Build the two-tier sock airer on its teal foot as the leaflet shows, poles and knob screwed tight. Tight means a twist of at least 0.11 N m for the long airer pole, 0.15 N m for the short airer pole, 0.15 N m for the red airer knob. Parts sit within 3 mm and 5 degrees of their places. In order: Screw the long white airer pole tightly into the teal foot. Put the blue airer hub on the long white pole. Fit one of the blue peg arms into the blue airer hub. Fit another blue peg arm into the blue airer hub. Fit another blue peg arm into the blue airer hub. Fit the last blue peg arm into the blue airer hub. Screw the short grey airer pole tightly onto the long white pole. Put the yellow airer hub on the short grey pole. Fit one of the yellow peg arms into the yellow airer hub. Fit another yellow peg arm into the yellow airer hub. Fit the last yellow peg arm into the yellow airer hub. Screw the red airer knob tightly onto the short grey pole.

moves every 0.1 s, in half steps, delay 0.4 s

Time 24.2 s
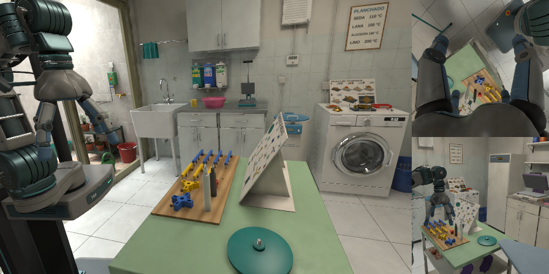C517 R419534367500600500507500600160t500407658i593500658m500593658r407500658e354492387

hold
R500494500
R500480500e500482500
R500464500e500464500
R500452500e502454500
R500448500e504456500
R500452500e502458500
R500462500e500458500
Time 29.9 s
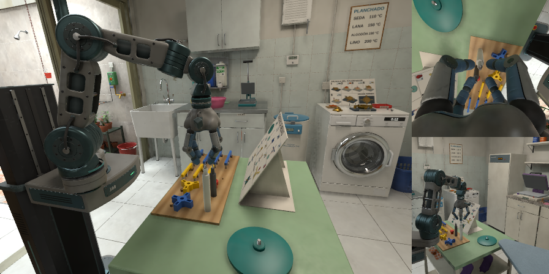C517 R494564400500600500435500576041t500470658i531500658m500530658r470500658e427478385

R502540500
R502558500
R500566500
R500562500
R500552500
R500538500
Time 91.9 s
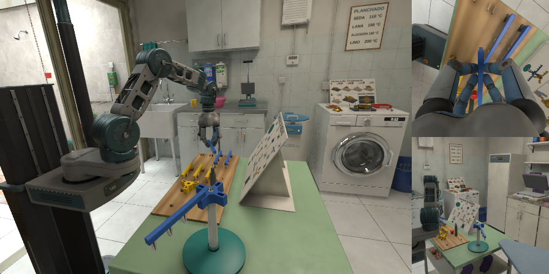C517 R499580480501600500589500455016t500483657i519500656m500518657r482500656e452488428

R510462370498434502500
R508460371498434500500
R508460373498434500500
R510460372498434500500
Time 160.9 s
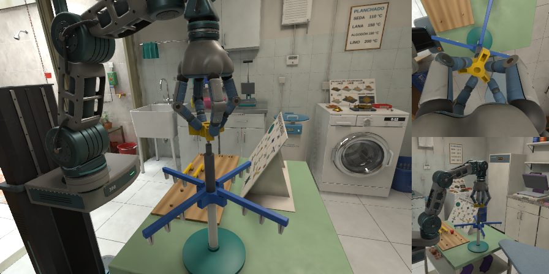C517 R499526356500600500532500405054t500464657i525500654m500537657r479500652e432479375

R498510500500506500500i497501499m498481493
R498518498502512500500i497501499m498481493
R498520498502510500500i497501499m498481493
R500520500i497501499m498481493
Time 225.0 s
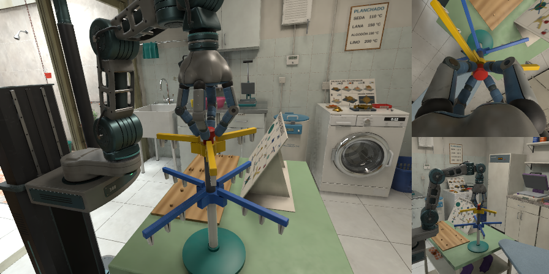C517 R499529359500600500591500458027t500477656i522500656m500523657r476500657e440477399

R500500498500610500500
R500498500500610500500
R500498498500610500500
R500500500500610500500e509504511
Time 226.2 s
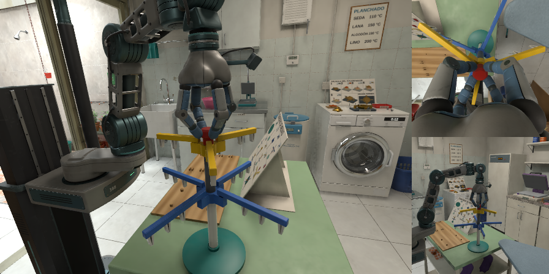C517 R499529359500600501404500472027t500477656i522500656m500523657r476500657e445479404

hold
hold
hold
hold
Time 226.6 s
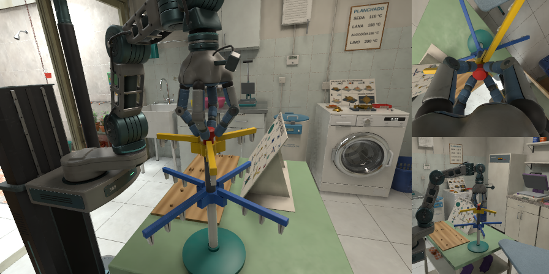C517 R499530359500600500405500531027t500477656i522500656m500523657r476500657e445479405

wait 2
R500496500500494500500t500511495i483500492m500482491r518500491
R500496500500488500500t500501500i501500500m500501500r501500500
R500496502500476500500t500498500i502500500m500502500r498500500
R500496502500460500500t500496500i504500500m500504500r496500500
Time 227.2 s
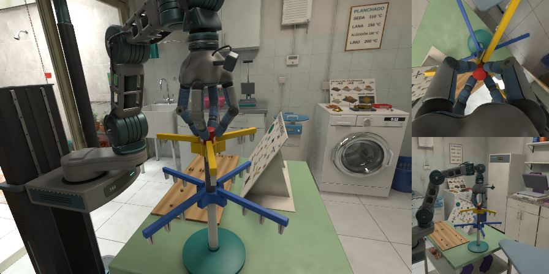C517 R499530359500600500405500530027t500477656i522500656m500523657r476500657e445479405

R500498502500428500500t500492500i507500500m500506500r493500500
R500500500500398500500t500492500i508500500m500507500
R500500500500384500500m500505500
R500500500500382500500t500498500
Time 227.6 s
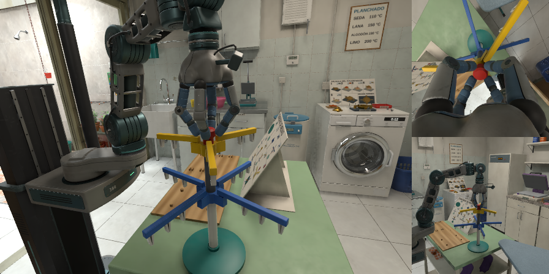C517 R499529359500600500401500513032t500475657i526500657m500526657r474500657e445479404

R500500500500382500500t500499501i501500501r499500500
R500500498500382500500t500500501
R500500498500380500500e498498496
R500500500500382500500
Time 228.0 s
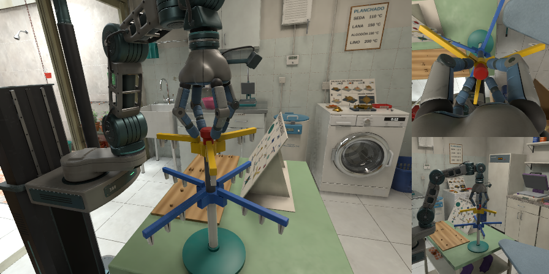C517 R499529359500600500422500438046t500467657i533500657m500533657r468500657e444478403

R500500502500382500500
R500500500502382500500
R498500498502380500500
R500500500500380500500
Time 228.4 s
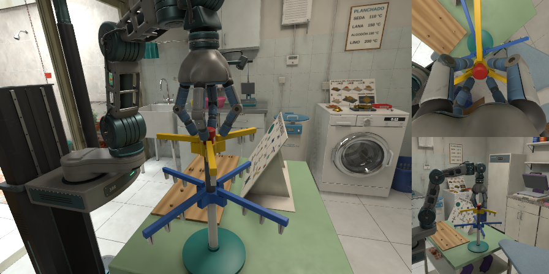C517 R499529359500600500498500400047t500467658i533500658m500533657r467500658e443478402

R500500500500380500500
R500500500500382500500e495500490
R500500500500382500500
R500500502500388500500t500506500i493500500m500495501r506500500
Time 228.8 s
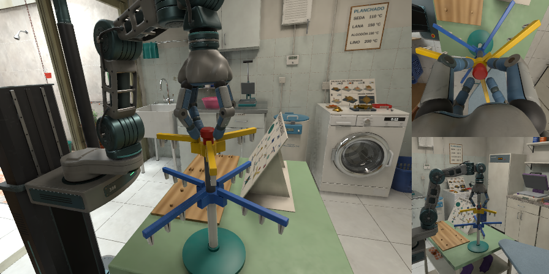C517 R499529359500600500576500434046t500467658i533500658m500533657r467500658e440477399

R500500498500416500500t500512500i487500500m500489501r512500500
R500500498500450500500t500512500i487500500m500489500r512500500
R500498502500478500500t500503499i495500498m500495498r505500498
Rt500509495i485500492m500487493r513500493
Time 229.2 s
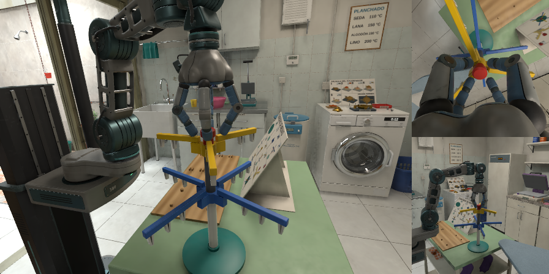C517 R499529359500600500599500514045t500468658i532500658m500532657r468500658e439477397

Rt500516491i475500485m500477487r524500486
Rt500514493i478500489m500480490r521500489
R500498500500508500500t500515492i477500487m500479489r522500488
R500498500500540500500
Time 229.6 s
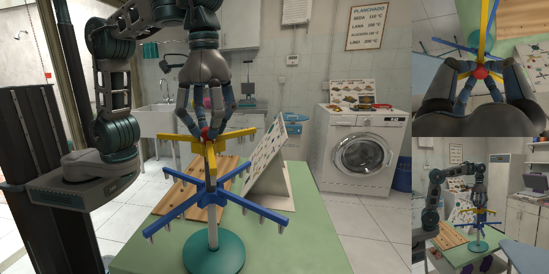C517 R499529359500600500593500537029t500476657i524500658m500524657r476500657e438477396

R500498500500576500500
R500498500500594500500t500515492i476500486m500478488r524500487
R500498500500596500500t500518491i473500484m500474486r527500485
R500498500500580500500t500520489i469500481m500471483r530500482
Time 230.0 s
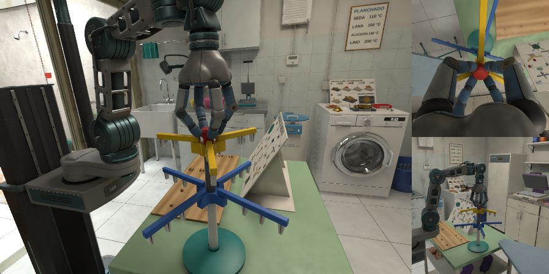C517 R499529359500600500597500526027t500477656i523500657m500523656r477500656e438477396

R500498500500564500500t500521489i468500480m500470482r531500481
R500498502500556500500
R500498500500554500500
R500498500500552500500
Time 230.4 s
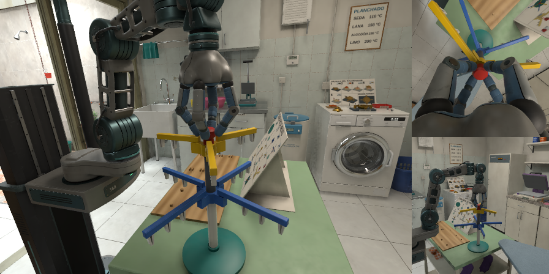C517 R499529359500600500592500461027t500477656i523500657m500523656r477500656e440477398

R500498500500552500500
R500498502500554500500
R500498502500554502500
R500498500500554502500
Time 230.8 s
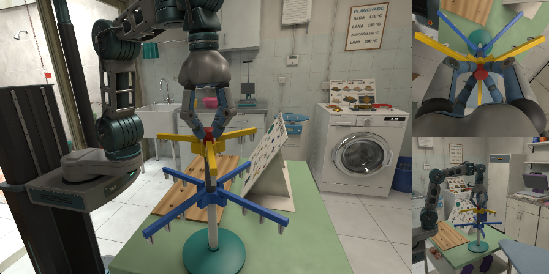C517 R499529359500600500569500428027t500477656i523500657m500523656r477500656e440477400

R500498500500554500500
R500498502500554500500
R500498500500554500500
R500498500500554500500i468499480r531499481
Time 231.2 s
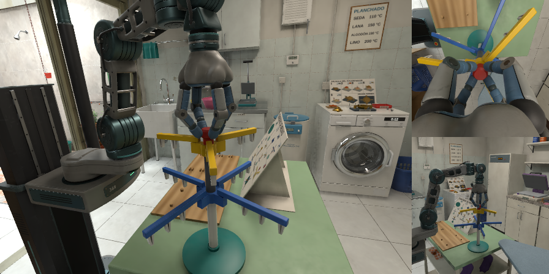C517 R499530359500600500536500407027t500477656i523500657m500523656r477500656e441477400

R500498502500554500500
R500498500500554500500i468499480r531499481
R500498500500554500500i468499480r531499481
R500498502500554500500t500518490i471499482m500474485r528499483
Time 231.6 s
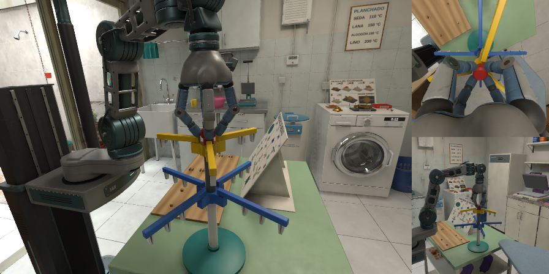C517 R499530359500600500497500400027t500477656i523500657m500523656r477500656e442478401

R500498500500554500500t500514493i477499488m500480490r522499488
R500498500500554500500i477498488r522498488
R500498500500554500500i477498488r522498488
R500498502500554500500t500515493i476498487m500478489r524498487
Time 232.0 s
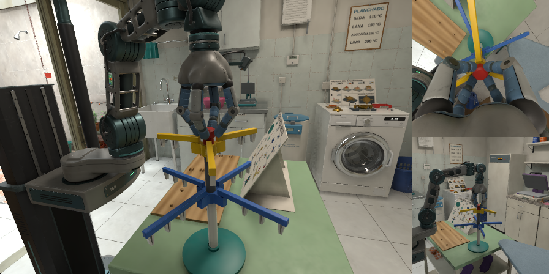C517 R499530359500600500458500409027t500477656i523500657m500523656r477500656e443478402

R500498500500554500500t500518491i472498484m500475486r527498484
R500498500500554500500t500520490i469498481m500472484r530498482
R500498502500552498500t500521489i468498480m500470483r532498481
R500498502500540498500i468498480r532498481
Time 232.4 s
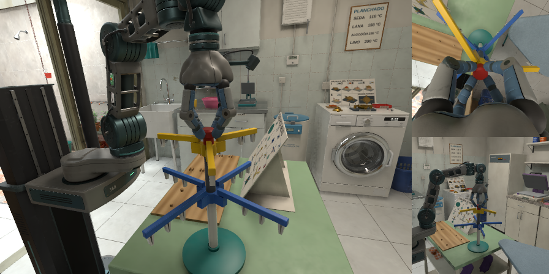C517 R499530359500600500426500433027t500477656i523500657m500523656r477500656e444478403

R500498500500528500500i468498480r532498481
R500498500500522500500i468498480r531498481
R500500500500494500500i468498480r532498481
Ri468498480r532498481
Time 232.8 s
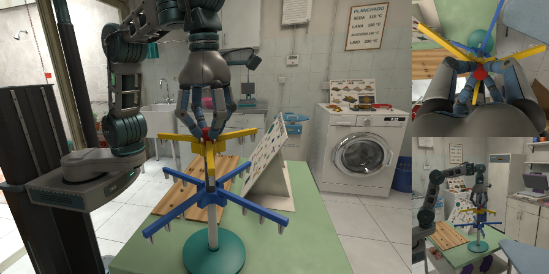C517 R499530359500600500408500462027t500477656i523500657m500523656r477500656e444478404

Ri468498479r531498480
Ri468498480r531498480
Ri468498480r531498480
Ri468498480r531498481
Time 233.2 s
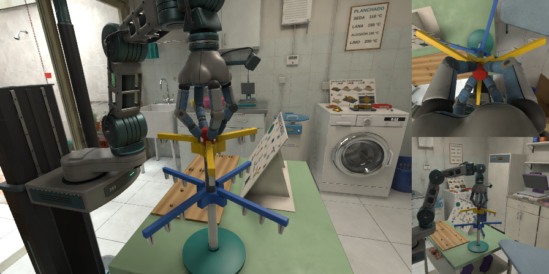C517 R499530359500600500407500463026t500477656i523500657m500523656r477500656e444478403

Ri468498480m499471483r531498481
Rt500518491i472498484m499475486r527498484
Rt500508496i488499494m500489495r512499494
R500498500t500499500i501500500m500501500r499500500
R500496500t500497500i503500500m500503500r497500500
R500494500t500496500i504500500m500504500r496500500
R500484500t500491500i510500500m500509500r491500500
R498468500t500494500i506500500m500506500r495500500
R486456505t500492501i508500501m500508501r492500501
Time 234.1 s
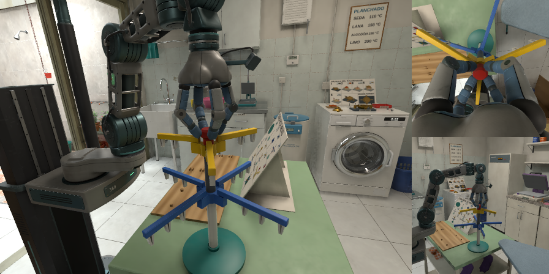C517 R499529359500600500407500463031t500475656i525500657m500525657r475500657e444478403

R471448515m500505501
R447450529t500495501i506500501m500506501r494500501
R422458542t500496500r495500500
R406468547500500500500t500496500i505500500m500505500r495500500
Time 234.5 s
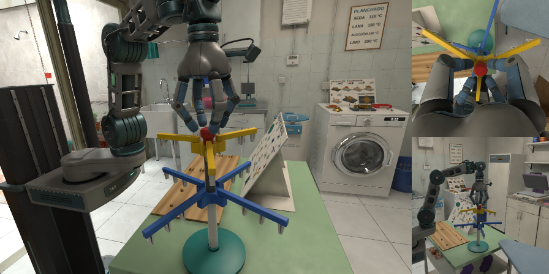C517 R498523359500600500407500463046t500467657i532500657m500532657r468500657e444478403

R406476547
R416486542t500496500i504500499m500505500r496500500
R427496539i504500500r496500500
R441508532t500496500i504500500m500504500r496500500
